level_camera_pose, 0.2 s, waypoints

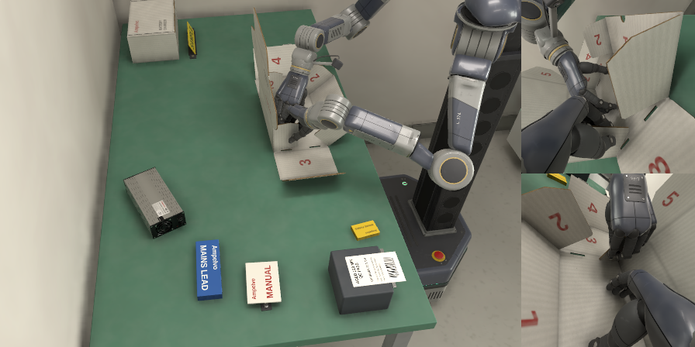R 90 1003 1186, -1 100 -1, -46 -1 -89, 82, tips 14 -4 124, 21 94 125, 5 93 124, -12 95 122, -28 96 107. L 79 975 1068, -44 90 0, 10 5 -99, 0, tips 13 -42 124, 21 -54 127, 4 -52 124, -12 -50 121, -28 -49 109. Base. Camera 1019, -1 72 69, 100 1 0
R523751546499600499454499411082t500500500i500500500m500500500r500500500l500500500 L520744517456590500510505401000t500500500i500500500m500500500r500500500l500500500 B500500500

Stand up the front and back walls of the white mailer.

R522755547499600499454499411067t501505501i500499500m498500501 L519746516458591500510505401000t508459476i497527487m501508496r500505498l500501500
